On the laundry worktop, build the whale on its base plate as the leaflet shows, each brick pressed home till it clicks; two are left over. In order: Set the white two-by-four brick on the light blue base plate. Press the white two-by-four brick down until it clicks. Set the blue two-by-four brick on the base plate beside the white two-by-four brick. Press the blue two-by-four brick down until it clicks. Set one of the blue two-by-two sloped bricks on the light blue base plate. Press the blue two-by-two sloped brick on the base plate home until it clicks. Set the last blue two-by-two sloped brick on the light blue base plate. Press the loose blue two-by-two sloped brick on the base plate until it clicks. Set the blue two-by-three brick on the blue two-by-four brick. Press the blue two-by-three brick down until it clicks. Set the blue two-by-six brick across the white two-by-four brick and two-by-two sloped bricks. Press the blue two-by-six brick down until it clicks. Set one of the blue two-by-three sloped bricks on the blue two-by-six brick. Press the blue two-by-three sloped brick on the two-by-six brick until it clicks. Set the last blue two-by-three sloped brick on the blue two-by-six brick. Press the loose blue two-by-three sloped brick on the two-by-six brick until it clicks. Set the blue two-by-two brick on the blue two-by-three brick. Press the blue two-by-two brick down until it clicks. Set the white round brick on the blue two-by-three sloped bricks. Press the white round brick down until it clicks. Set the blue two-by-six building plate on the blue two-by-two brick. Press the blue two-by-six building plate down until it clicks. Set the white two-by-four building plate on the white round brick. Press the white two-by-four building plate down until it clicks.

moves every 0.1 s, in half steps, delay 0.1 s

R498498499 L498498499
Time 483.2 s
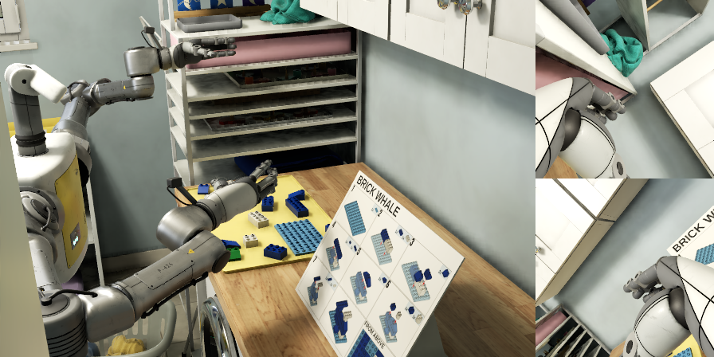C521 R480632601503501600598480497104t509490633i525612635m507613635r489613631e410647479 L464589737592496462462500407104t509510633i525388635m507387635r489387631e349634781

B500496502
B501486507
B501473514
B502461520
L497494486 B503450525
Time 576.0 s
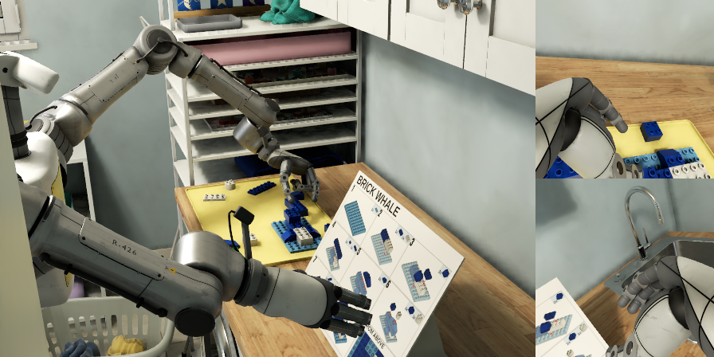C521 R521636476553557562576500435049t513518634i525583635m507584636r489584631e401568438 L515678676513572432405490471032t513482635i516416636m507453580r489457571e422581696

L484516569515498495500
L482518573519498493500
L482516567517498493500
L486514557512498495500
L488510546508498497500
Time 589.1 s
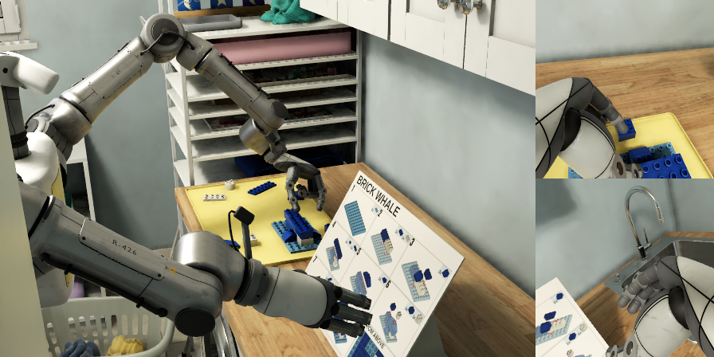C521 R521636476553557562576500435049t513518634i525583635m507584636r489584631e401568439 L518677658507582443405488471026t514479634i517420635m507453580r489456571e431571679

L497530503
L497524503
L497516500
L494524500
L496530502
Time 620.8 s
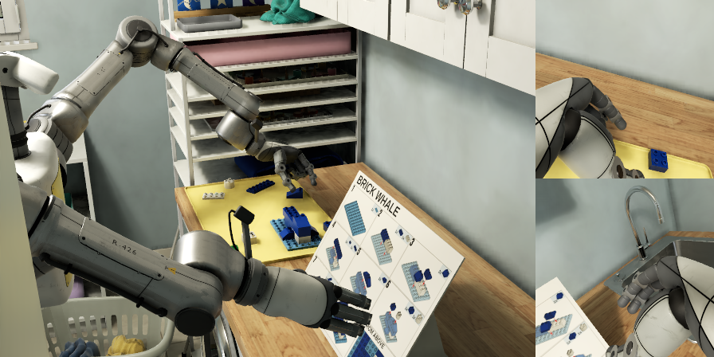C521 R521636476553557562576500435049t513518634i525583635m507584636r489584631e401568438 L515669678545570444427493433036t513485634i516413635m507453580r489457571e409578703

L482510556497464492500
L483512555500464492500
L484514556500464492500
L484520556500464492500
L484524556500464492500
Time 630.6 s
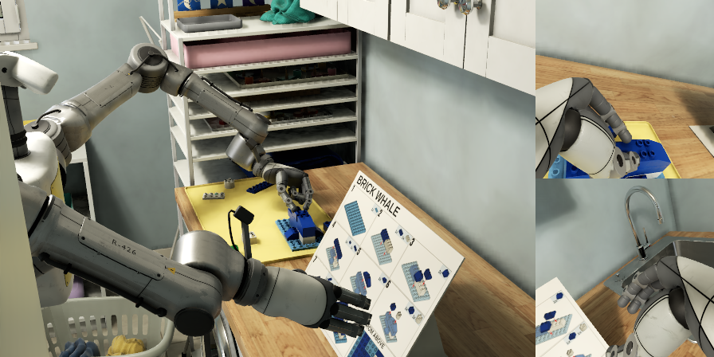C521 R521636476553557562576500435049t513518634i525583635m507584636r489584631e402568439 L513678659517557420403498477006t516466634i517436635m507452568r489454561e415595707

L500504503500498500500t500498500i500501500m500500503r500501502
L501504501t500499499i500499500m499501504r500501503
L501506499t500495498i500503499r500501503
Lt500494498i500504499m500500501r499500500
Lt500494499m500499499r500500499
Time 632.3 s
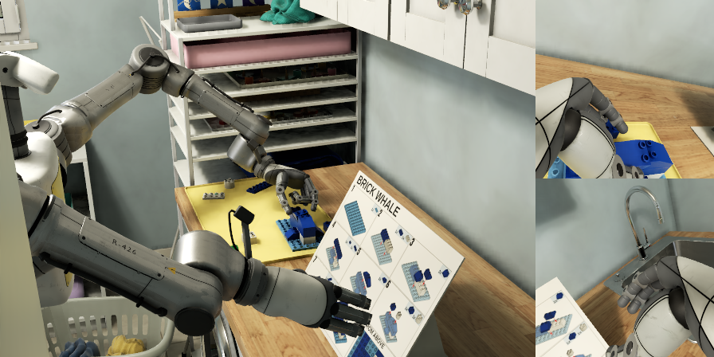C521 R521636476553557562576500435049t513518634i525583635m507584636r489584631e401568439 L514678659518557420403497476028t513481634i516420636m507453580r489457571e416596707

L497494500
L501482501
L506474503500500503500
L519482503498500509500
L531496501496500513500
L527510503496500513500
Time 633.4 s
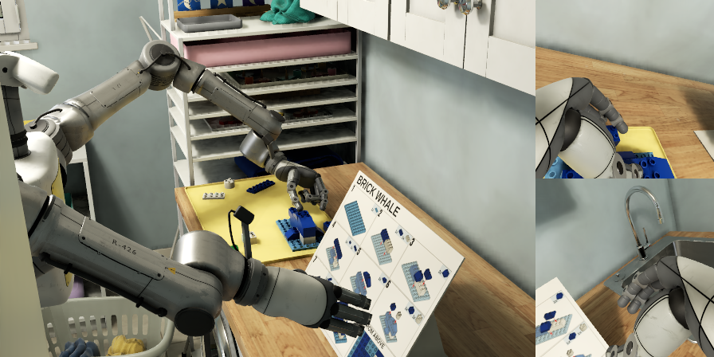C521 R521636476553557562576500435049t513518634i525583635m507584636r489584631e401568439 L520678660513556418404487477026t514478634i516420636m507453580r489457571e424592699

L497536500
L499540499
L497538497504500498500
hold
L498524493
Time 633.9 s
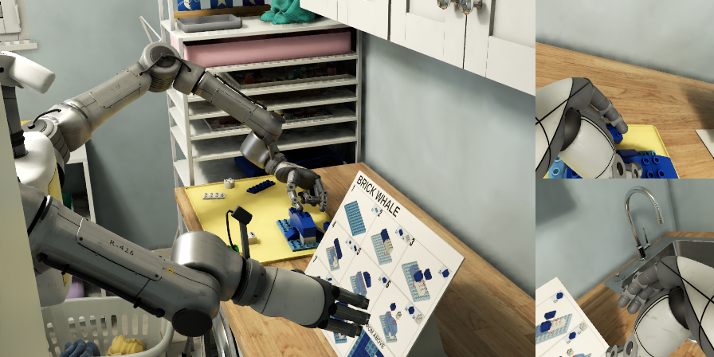C521 R520636476553557562576500435049t513518634i525583635m507584636r489584631e402568439 L520679661511555417404485477025t514477633i516420636m507453580r489457571e426593698

L498510493t500503502
L498496493
L497484497
L496470513
L500464530t500500499
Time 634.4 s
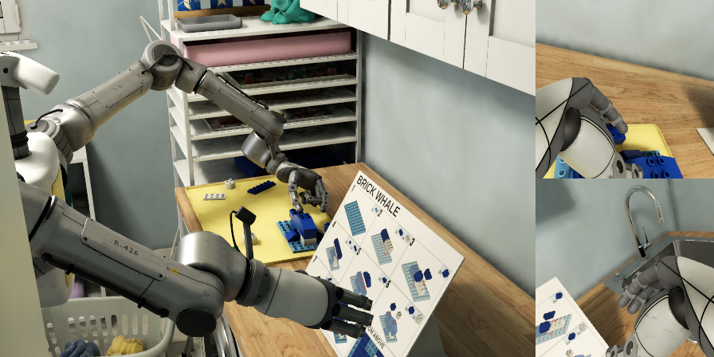C521 R521637476553557562576500435049t513518634i525583635m507584636r489584631e402568439 L520678660511556418404486477028t513480635i516420636m507453580r489457571e425591698

L500476524t500499499
hold
hold
hold
hold
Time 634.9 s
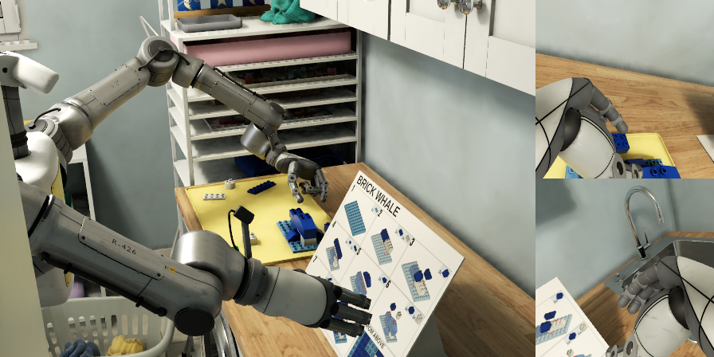C521 R521636476553557562576500435049t513518634i525583635m507584636r489584631e401568439 L521674664512557418404487477027t514479634i516420636m507453580r489457571e423589699

hold
hold
L497498500
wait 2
L500494500503494500500t500501500i500499500
L501488496506486500500t499505500i500495500
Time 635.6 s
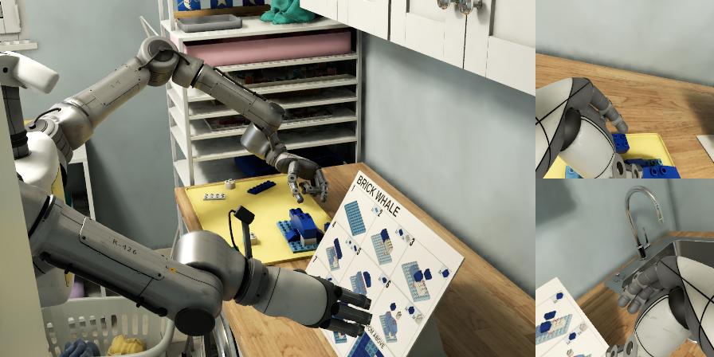C521 R521636476553557562576500435049t513518634i525583635m507584636r489584631e401568439 L521674664512557419404487477027t514479634i516420636m507453580r489457571e423589699

L503482494508478500500t499506500i500494500
L501482493510474501500
L502484491511470502500
L507486490513466504500
L509490490513466504500
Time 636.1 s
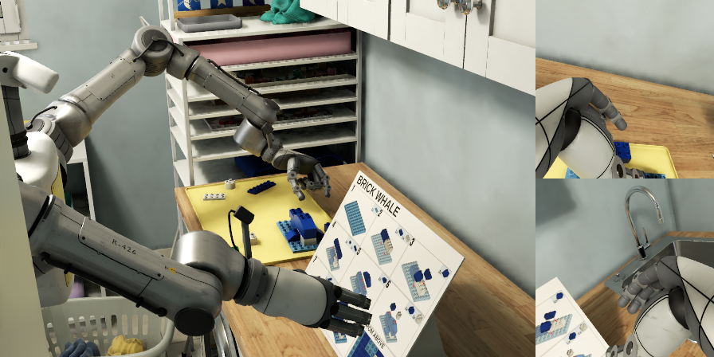C521 R521636476553557562576500435049t513518634i525583635m507584636r489584631e401568438 L523670663528563427411489457035t513485634i516414636m507453580r489457571e421581697

L509494490512466505500
L508498488513466506500
L508502488513466506500e527486465
L508506488512466508500e527500473
L505510491510466509500e529510477
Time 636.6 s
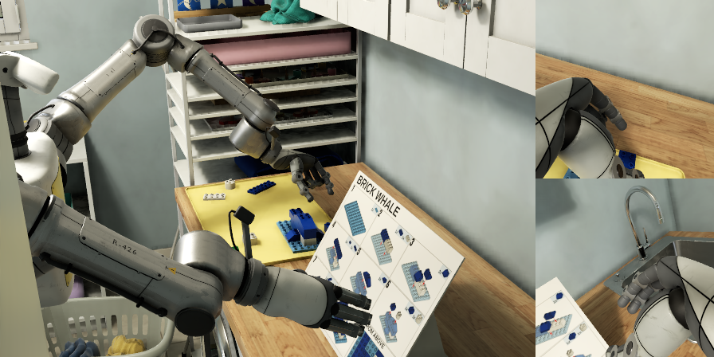C521 R521637476553557562576500435049t513518634i525583635m507584636r489584631e401568439 L526669661545572447429492430036t513485634i516414636m507453580r489457571e424574689

L504512493510466509500e531512477
L504512493510466509500e534516477
L505510491509466508500e536520476
L504512493508466510500e538524473
L504512493508466512500e541520464
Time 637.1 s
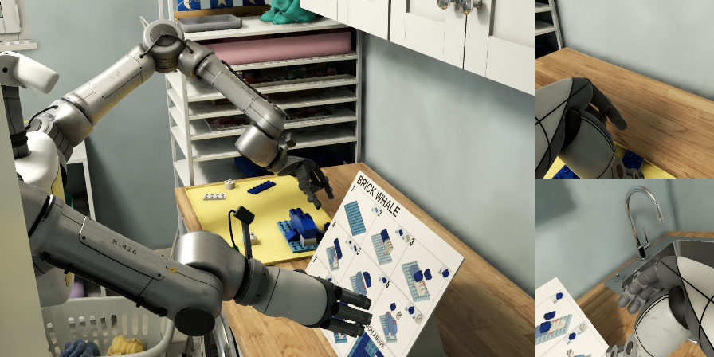C521 R521637476553557562576500435049t513518634i525583635m507584636r489584631e401568439 L528673659552580469456495411036t513485634i516414636m507453580r489457571e432577683

L504512493508466512500
L504512493506466511500
L504512493505466512500
L505512494505466512500
L506514497505466512500
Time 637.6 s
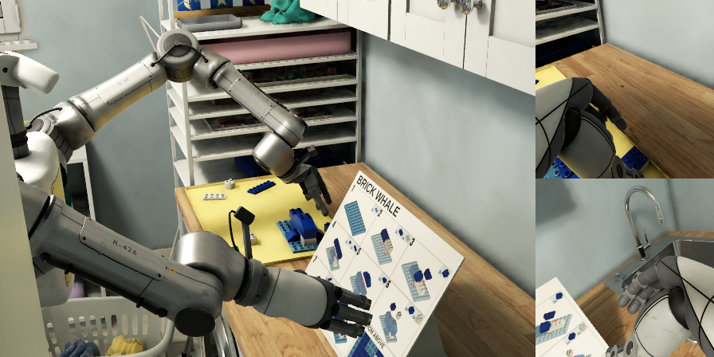C521 R521637476553557562576500435049t513518634i525583635m507584636r489584631e401568439 L530677658549587491487497401036t513485634i516414636m507453580r489457571e442582672

L506516497502466513500
L506516497502466513500
L506516497502468513500
L506514497501474511500
L503514497499480507500
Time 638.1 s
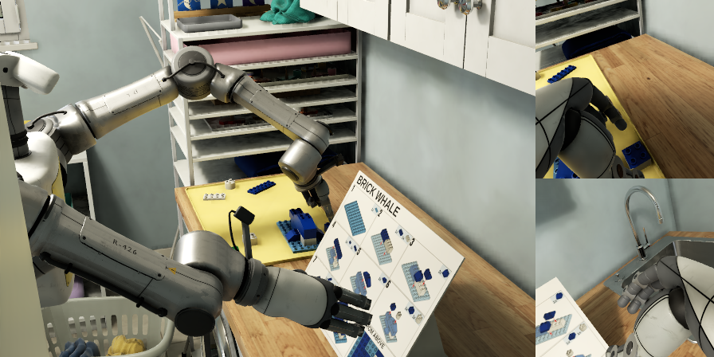C521 R521637476553557562576500435049t513518634i525583635m507584636r489584631e401568439 L532681657538592507518500402036t513485634i516414636m507453580r489457571e451591661

L501510499499486504500
L499504501500492503500
L497500503
hold
hold
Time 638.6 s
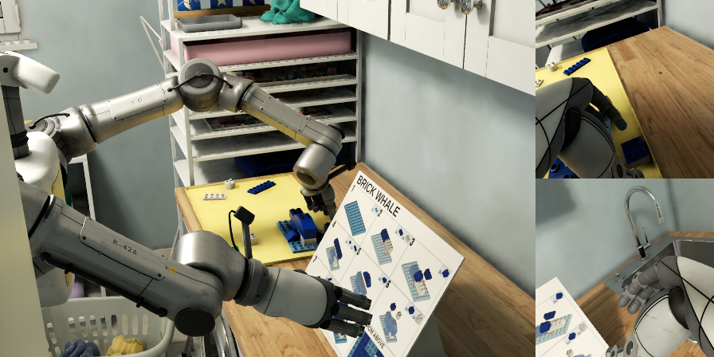C521 R521637476553557562576500435049t513518634i525583635m507584636r489584631e401568439 L532684657532594511529501404036t513485634i516414636m507453580r489457571e454596657

L500508506499498499500t501497500i500502500
L502520510t501493500i500505500
L502528510t502490500i500509500
L500528506499500499500t502489500i500511500
L499520501t502491500i500511500
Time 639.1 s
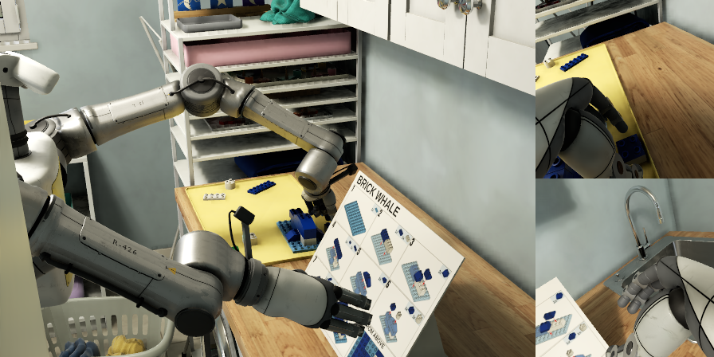C521 R521637476553557562576500435049t513518634i525583635m507584636r489584631e401568439 L533689658533594510530500405025t514477634i516420636m507453580r489457571e455599657

L499510501t502491500i500506500
L499504501t501498500i500506500
Lt500499499i500505499
Lt500493498i501512497m500500497r500500497
Lt501485496i502517495
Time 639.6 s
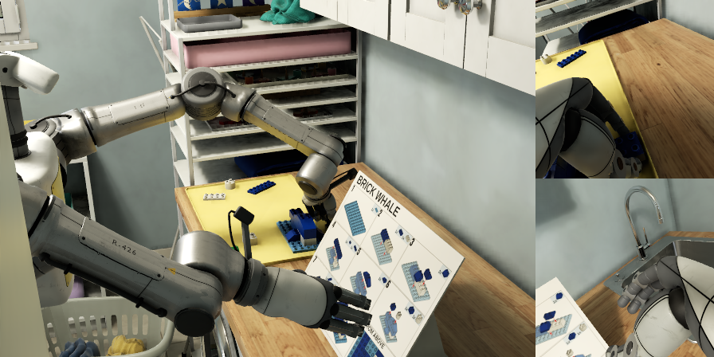C521 R521636476553557562576500435049t513518634i525583635m507584636r489584631e401568439 L533691658533594510530499405016t515472634i516428636m507453580r489457571e456601657

Lt501483495m500500496r500500497
L497498500t502482495i503517495m500500497r500500497
L496488502t501482495m500500497r500500497
L496474502t501483496m500500497r500500497
L494456503500502500500t501483496m500500497r500499497
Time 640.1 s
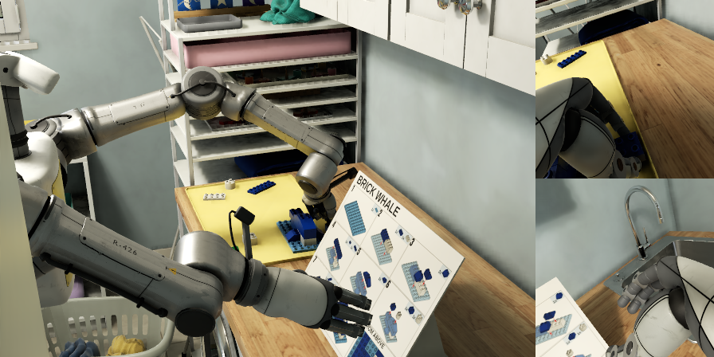C521 R521637476553557562576500435049t513518634i525583635m507584636r489584631e401568439 L533690658533594510530499405014t515471634i517429635m507453575r489457566e456601658

L489444503t501483496m500500497r500499497
L471436511500504500500t501483495m500500497r500499497
L454434521500506500500t501483495m500500497r500499497
L433454529500508500500t501483495m500500497e457438542
L421478534499508501500t501483496m500499497r500499498
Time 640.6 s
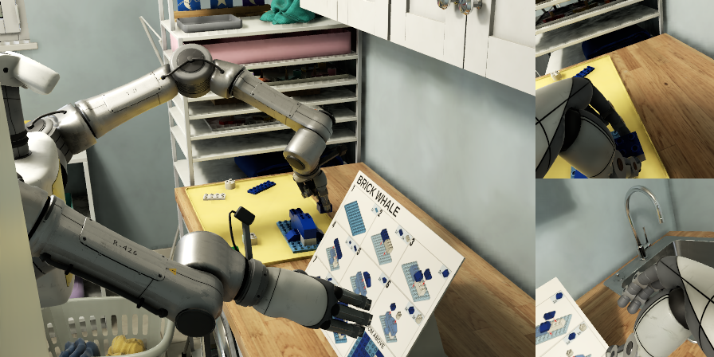C521 R521637476553557562576500435049t513518634i525583635m507584636r489584631e401568439 L527675661534594509526499404014t515471634i517429635m507453570r489455562e450588663

L422494532499506501500t501483496r500498499
L433502529500504503500t501483496
L456512519t501483495
L474518511500502500500t501483495
L488516505500500500500t501483495
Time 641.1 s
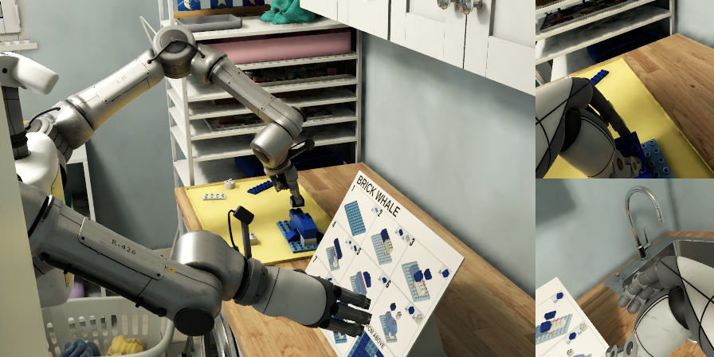C521 R521637476553557562576500435049t513518634i525583635m507584636r489584631e401568439 L510676668534594507521499402015t515471634i517429635m507452568r489453560e439579675

L494508503t501483495
L497502503t501483496
Lt501483496
Lt502483496
Lt502483495
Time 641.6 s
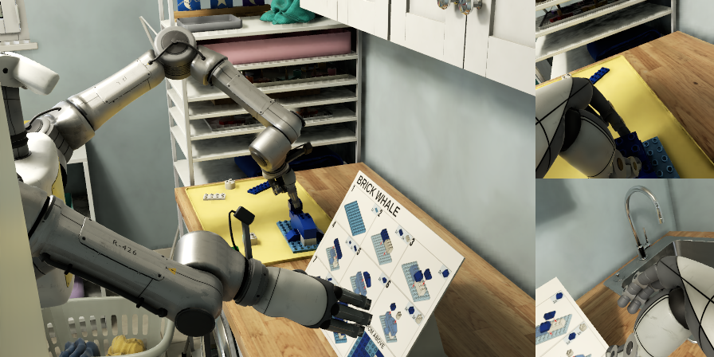C521 R521637476553557562576500435049t513518634i525583635m507584636r489584631e401568439 L510677668534594507522500402015t515471634i517429635m507452568r489453560e439580675

Lt502483495
L500504503500498500500t502483495
L500506503500494500500t502483495
L499506504t502483496
L499506504t502483496
L500504503t502483496
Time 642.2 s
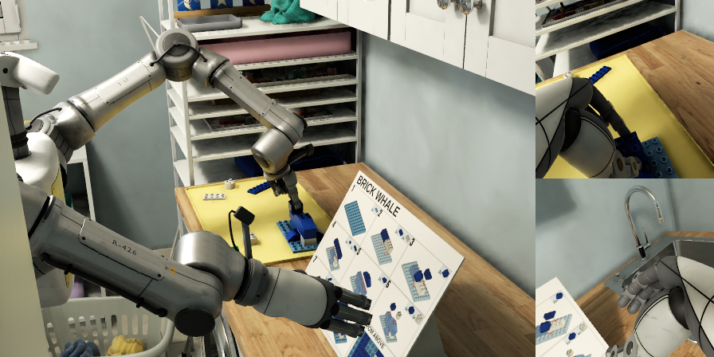C521 R521637476553557562576500435049t513518634i525583635m507584636r489584631e401568439 L510678668533594508525500403015t515471634i517429635m507452568r489453560e440581674

L500502503t502483495
Lt502483495
Lt502483495
Lt502483495
Lt502483496
Lt502483496
Lt502483496
L497502503t502483495
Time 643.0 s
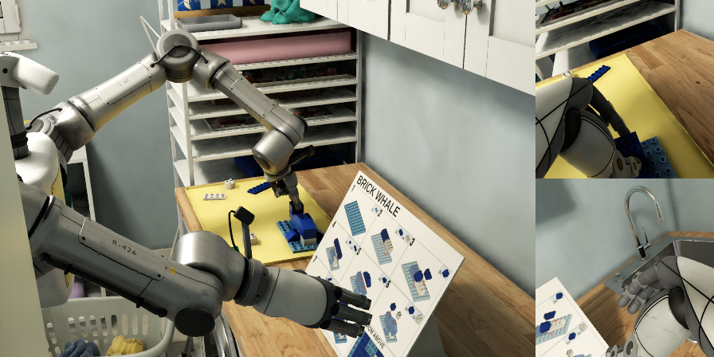C521 R521637476553557562576500435049t513518634i525583635m507584636r489584631e401568439 L511679669533594508524500403015t515471634i517429635m507452568r489453560e441582674

Lt502483495
Lt502483496
L497500503500498500500t502483496
Lt502483496
Lt502482495
Lt502483495
Lt501491498i501509498
L499500501t500501500i500501500
Li500499500
hold
Lt500501500i500499500
Li500499500
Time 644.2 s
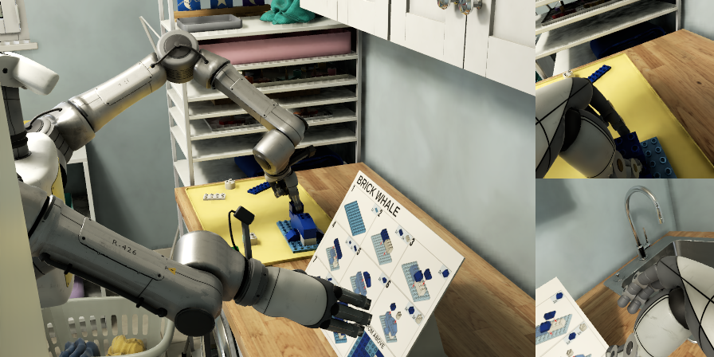C521 R521637476553557562576500435049t513518634i525583635m507584636r489584631e401568439 L511679669533594508525500403018t515474634i517427636m507452568r489453560e441582674

Lt499505500i500495500m500500501
Lt499506500i500492500m500501506r500502505
Lt499505500i499494500
Lt500502500m499500506r500501506
Lm499500506r500501506
Lm500500506r500501505
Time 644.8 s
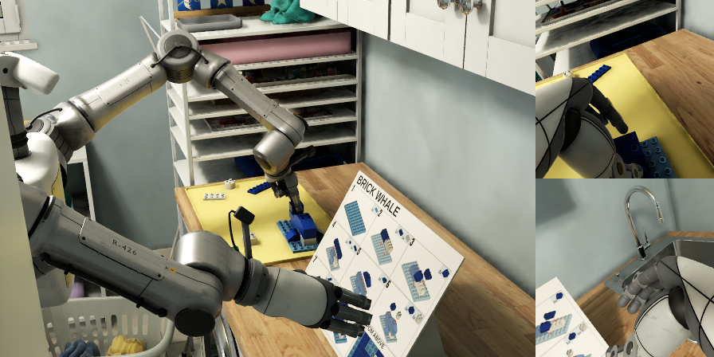C521 R521637476553557562576500435049t513518634i525583635m507584636r489584631e401568439 L511679669533594508525500403027t514479634i516420636m507453574r489455565e441582674

Lm500501504r500502504
Lm500500502r500501502
L497488503
L497472503
L495466509494500497500
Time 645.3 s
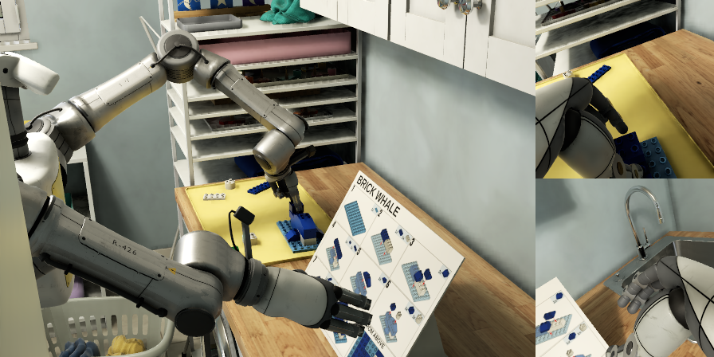C521 R521637476553557562576500435049t513518634i525583635m507584636r489584631e401568439 L511679669533594508525500403027t514479634i516420636m507453580r489457571e441582674

L492474517483500495500
L491488527476500494500
L490498532473500491500
L491506527473500491500
L494512519476500494500
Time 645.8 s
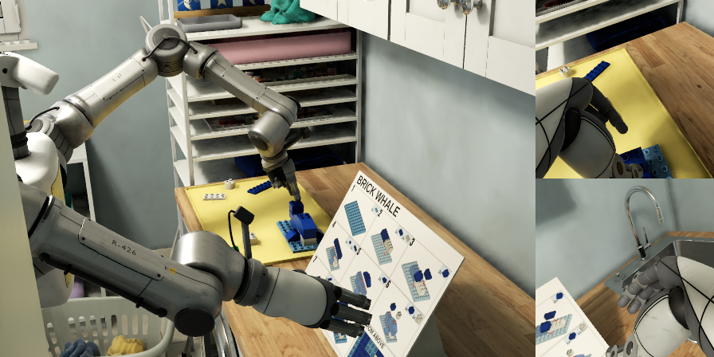C521 R521636476553557562576500435049t513518634i525583635m507584636r489584631e401568439 L510674673537593494525484405027t514479634i516420636m507453580r489457571e432580685

L495516514480500495500
L498516509486500495500
L496516504491502498500
L497514500
L497516500e510506495
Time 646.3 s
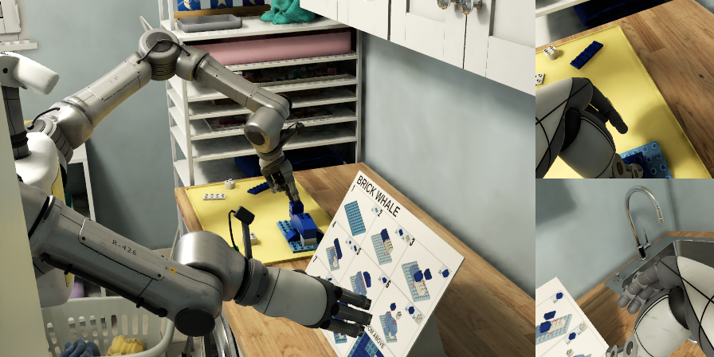C521 R521637476553557562576500435049t513518634i525583635m507584636r489584631e401568438 L510678675541589479524468408027t514479634i516420636m507453580r489457571e426584693

L499518499
L499520499t500496500
L499524501t501495500
L497524503t501494500
Lt501493500
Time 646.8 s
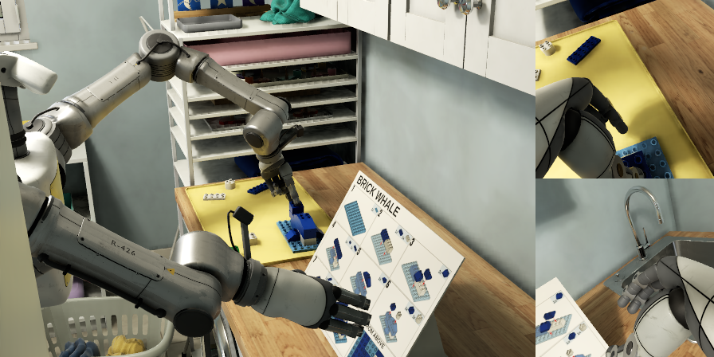C521 R521636475553557562576500435049t513518634i525583635m507584636r489584631e402568439 L510679675542588478523466409031t513483634i516420636m507453580r489457571e427585694

L497516500t501492500
L497506500t501491500
L497496500t501490500
L497488500
L488478505t501491500
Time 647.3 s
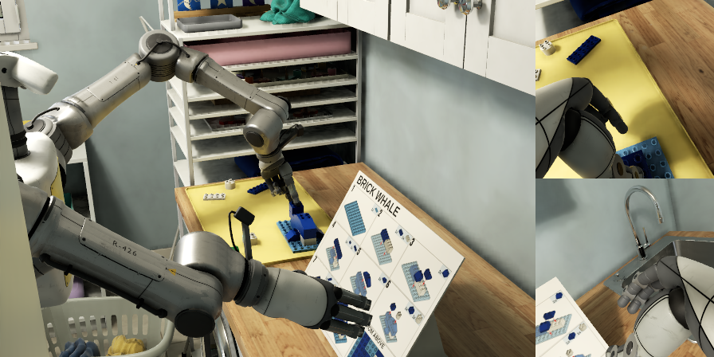C521 R521637476553557562576500435049t513518634i525583635m507584636r489584631e402568439 L510679675541588477523466409028t513481634i516420636m507453580r489457571e426585694

L471470509t501495499
L467472510t499502500
L481484507t499506500
hold
hold
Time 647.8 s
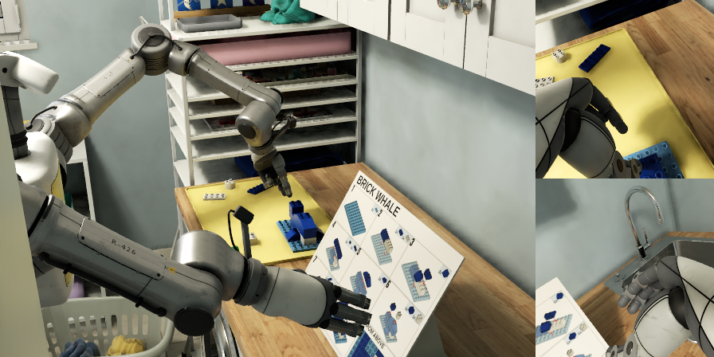C521 R520636476553557562576500435049t513518634i525583635m507584636r489584631e401568439 L505673676541589479523468408024t514476634i516420636m507453580r489457571e422581696

L499500501
L501496499
L509488490500498497500
L518494484
L523512480
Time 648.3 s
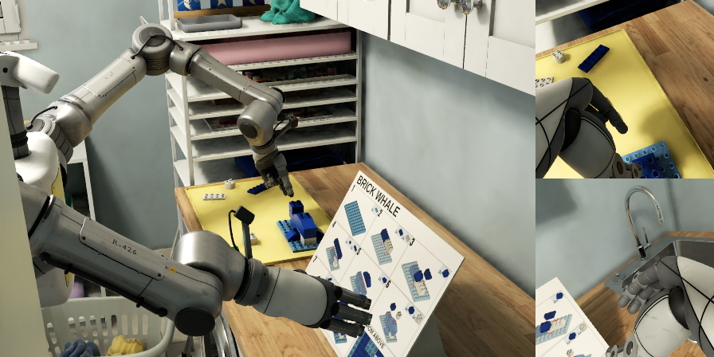C521 R521636476553557562576500435049t513518634i525583635m507584636r489584631e401568438 L506673675541589479524468408026t514478634i516420636m507453580r489457571e423581695

L519526485
L508528494500500497500
L499526499
L496520499
L496516499e514506491
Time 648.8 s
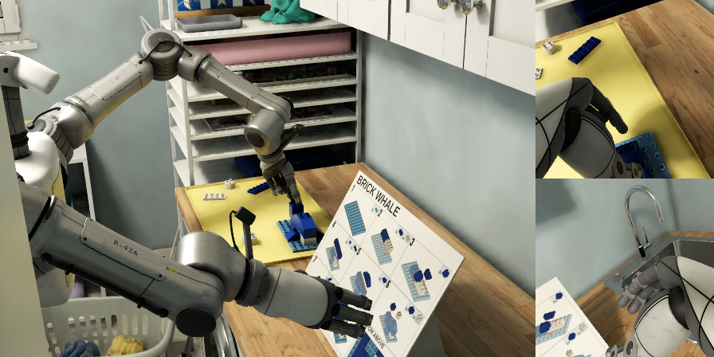C521 R521637476553557562576500435049t513518634i525583635m507584636r489584631e401568439 L511678672543588479524467408026t514478634i516420636m507453580r489457571e428584692

L499516499
L499520499
L499522501
L497512503
L496504502
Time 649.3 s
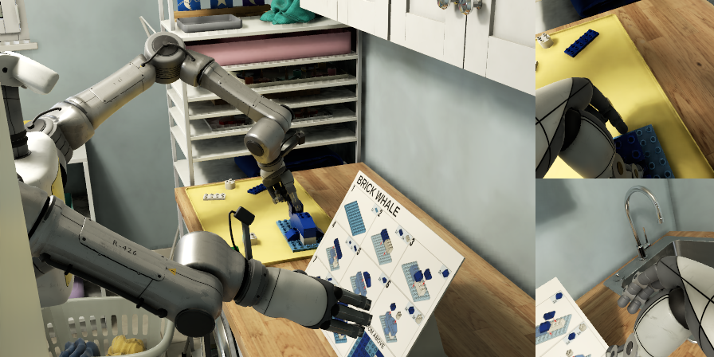C521 R521637476553557562576500435049t513518634i525583635m507584636r489584631e402568439 L511683672543588479524467409027t514479634i516420636m507453580r489457571e430586691

L496496502
L499482501
L499470501
L497464500
L486464504
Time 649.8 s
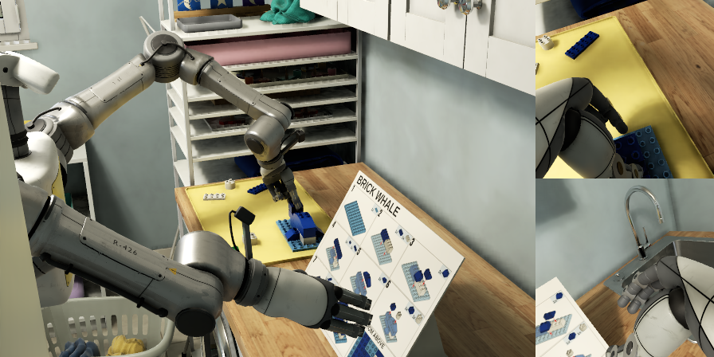C521 R521637476553557562576500435049t513518634i525583635m507584636r489584631e402568438 L511681672543588479523467409027t514479634i516420636m507453580r489457571e429584691

L472464510
L469474513
L481488507
hold
hold
